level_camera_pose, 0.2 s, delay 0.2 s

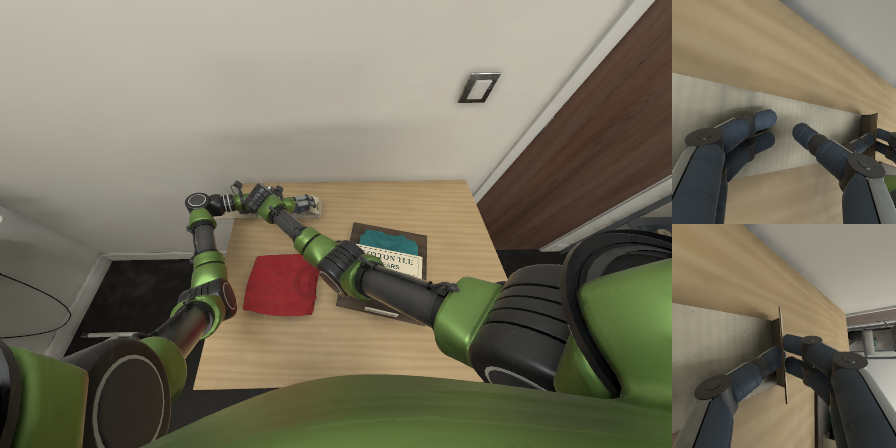R -95 724 531, 76 47 46, 52 -86 1, 0, tips 0 -7 145, 12 6 146, -12 5 146. L -267 738 536, 52 73 44, 81 -59 2, 15, tips 0 16 146, 12 -15 146, -12 -15 147. Base. Camera 766, 0 85 52, 100 0 0
R476681383576547546552414501000t500500500i500500500m500500500 L433684384552573544581441502015t500500500i500500500m500500500 B500500500

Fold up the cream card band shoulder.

R477680383569556546563422501000t500517490i500485493m500486493 L433685384552573544581441502019t500500499m500491503
